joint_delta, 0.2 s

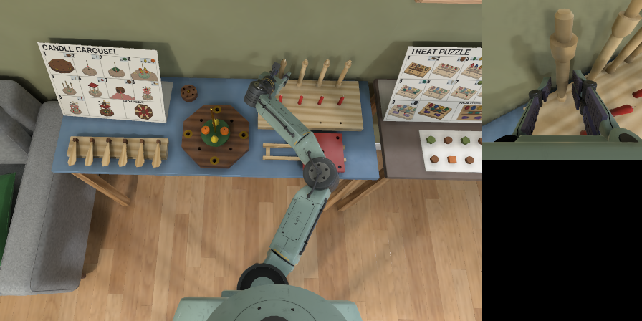R joints 34 103 -106 75 50 -65 -93, 1013 -83 95, 70 -41 -58, -50 -86 0, 37. Torso joints 572. Base. Camera 251 56 1236, 33 1 -94, 2 -100 0

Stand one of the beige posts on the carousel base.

R499498499497498503500471
